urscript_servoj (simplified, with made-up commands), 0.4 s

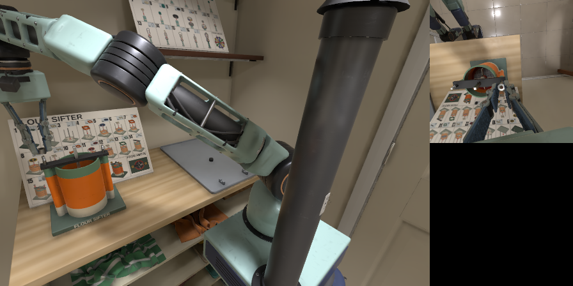R joints -65 55 -63 46 47 98 15, 490 421 257, 0 -1 -100, -16 99 -1, 16. Torso joints 346. Base. Camera -167 374 499, 70 -59 -40, -63 -78 6
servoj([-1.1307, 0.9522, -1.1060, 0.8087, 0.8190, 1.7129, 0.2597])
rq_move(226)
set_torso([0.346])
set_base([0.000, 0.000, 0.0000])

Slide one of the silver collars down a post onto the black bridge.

servoj([-1.1266, 0.9525, -1.1034, 0.8052, 0.8233, 1.7065, 0.2574])
rq_move(255)
